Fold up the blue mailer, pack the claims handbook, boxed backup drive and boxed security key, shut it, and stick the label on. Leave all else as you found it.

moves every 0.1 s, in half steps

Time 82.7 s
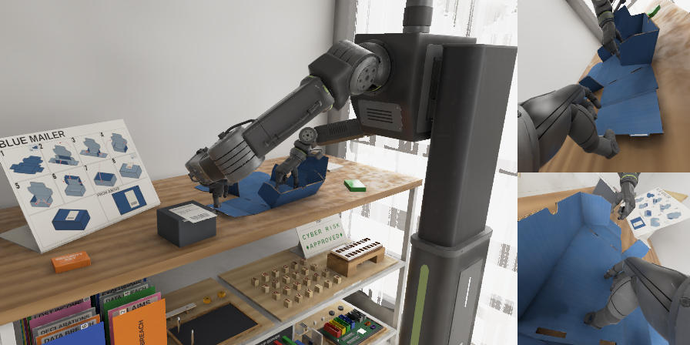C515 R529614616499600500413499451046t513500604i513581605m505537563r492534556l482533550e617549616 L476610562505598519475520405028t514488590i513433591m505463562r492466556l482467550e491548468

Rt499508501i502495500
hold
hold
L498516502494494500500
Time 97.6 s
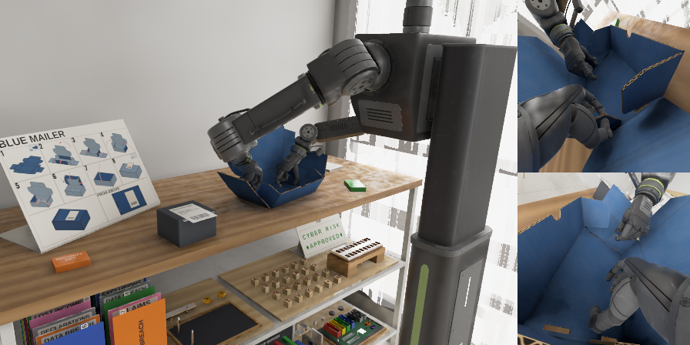C515 R530609616502600501414503449031t513510596i513571598m505537562r492534556l482533550e617547617 L499608589493600505438500422000t513468591i516457591m506462550r491464545l482465542e487546499

R534382511511486484500t501513498i502487497l501500498e528430547
R557388522513486482500t500494498i500504497m500500501r500500501l500500501
R583410533511486480500t499493496i499506495r500500502 L496522498
R599434540511486480500t499494497i499506497
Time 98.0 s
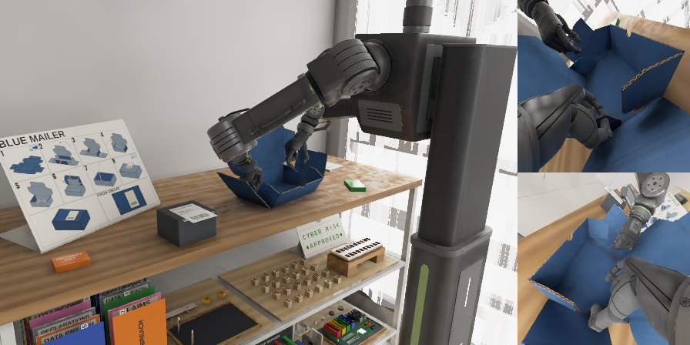C515 R541591620511599510419515443030t513510594i513569594m505537562r492533556l482533550e624536624 L499608589494600505438500422000t513468591i516456591m506462550r491464545l482465542e487546499

R597458540511486480500t499498497i500501496
R583478533509488484500
R551490522
hold
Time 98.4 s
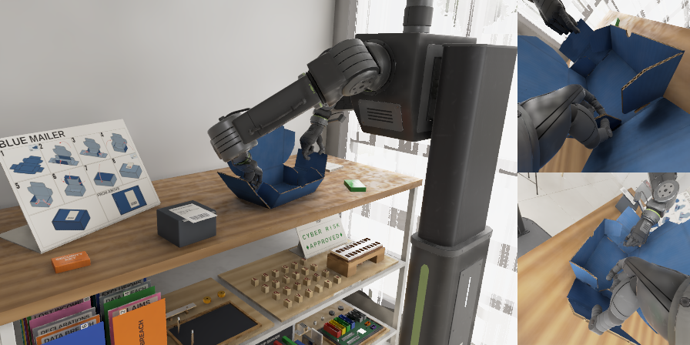C515 R554587625517597515424523439031t512509591i513569591m505537562r492533556l482533550e634531627 L499608589493600505438500422000t513468591i516457591m506462550r491464545l482465542e487546499

R506500504
hold
R498502500500500498500
Rt501500500i500501500
Rt513505502i500507503m500500504r500500501
Rt534522502i501525504m499509527r500499512l500500504
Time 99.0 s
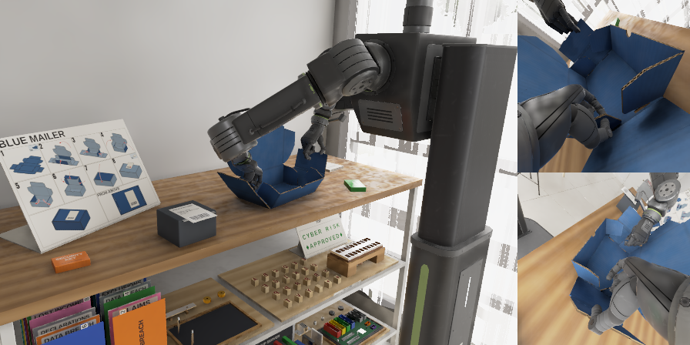C515 R555587625519597515424524439031t515510592i513571592m505537563r492533556l482533550e635530627 L499608589493600505438500422000t513468591i516457591m506462550r491464545l482465542e487546499

Rt544541492i503541496m498545543r497520539l497507525
Rt536555479i507538491m499582525r494563541l489536537
Rt509557470i508524489m500584497r494588512l483563521
Rt490544474i507511492r496571489l484560501
